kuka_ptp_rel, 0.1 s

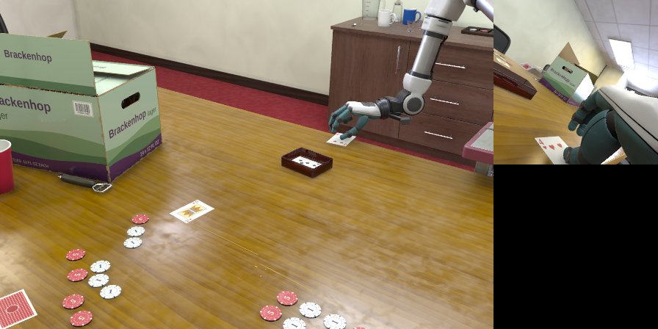R joints 126 59 19 122 -68 -62 -7, 299 -648 25, 45 -46 -76, 53 -54 65, 24, tips 15 28 124, 23 67 125, 6 67 125, -10 40 66. Camera 1615 64 637, -69 -57 -44, -63 78 -1

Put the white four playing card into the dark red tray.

PTP_REL {A1 0.19, A2 -0.05, A3 -0.14, A4 -0.16, A5 -0.40, A6 -0.02, A7 0.33}
GRIP(36.0)
